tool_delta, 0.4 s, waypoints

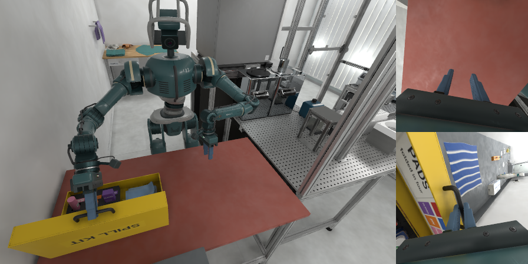R -289 529 287, 22 68 -70, 20 -73 -65, 10. L 76 666 691, 5 98 -21, -42 21 88, 39. Base. Camera 843, 2 60 80, 100 -4 0

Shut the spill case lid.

R501487472500500499497 L500500500 B500500500
